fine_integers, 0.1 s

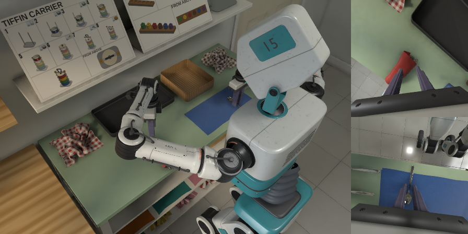R 392 -283 798, 0 0 -100, 1 100 0, 20. L 475 212 893, 0 0 -100, 73 -69 0, 44. Base. Camera -249 724 1942, 50 -45 -74, -66 -75 0
39217,-28338,79814,190,31397,68,1980,47507,21189,89334,28833,12460,24,4445,0,0,0

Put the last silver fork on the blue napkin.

39219,-28338,80016,201,31400,67,1980,47506,21190,89334,28833,12461,23,4445,0,1,-1
